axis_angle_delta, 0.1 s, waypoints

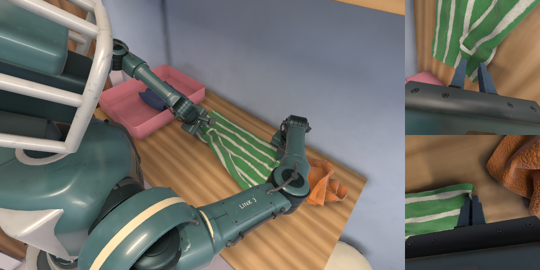R 649 -211 780, 14 3 -99, 0 -100 -3, 3. L 509 106 826, 51 7 -86, -85 -10 -52, 23. Base. Camera 29 -351 1475, 50 47 -72, 70 -72 2

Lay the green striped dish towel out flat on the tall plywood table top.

right gripper: 0.0
left position: -0.5 0.2 -0.5; rotation: 0.27 -0.92 0.28 2.5
base: 0.0 0.0 0.0
